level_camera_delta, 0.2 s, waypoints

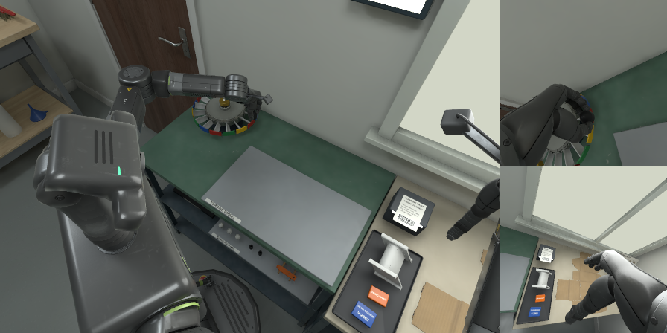R 346 402 201, 0 100 0, 87 0 50, 96, tips 15 -12 123, 21 106 124, 4 106 125, -13 107 122, -28 104 102. L 2 769 816, 0 100 0, -39 0 -92, 19, tips 15 -30 124, 23 -65 125, 6 -64 125, -10 -42 56, -22 -42 51. Base. Camera 943, -1 80 59, 100 1 0

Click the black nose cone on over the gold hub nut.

R500500500 L456501550500500500486t503473490i498515495m500513495r500500500l500500500
